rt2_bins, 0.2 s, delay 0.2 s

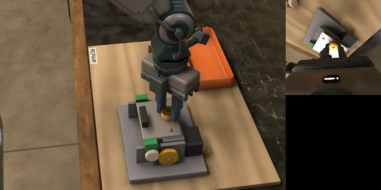R 531 29 102, 0 0 -100, 58 -81 0, 27. Base. Camera 326 -643 784, 16 72 -67, 97 -22 0

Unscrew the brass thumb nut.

0 128 128 128 128 128 205 255 128 128 128
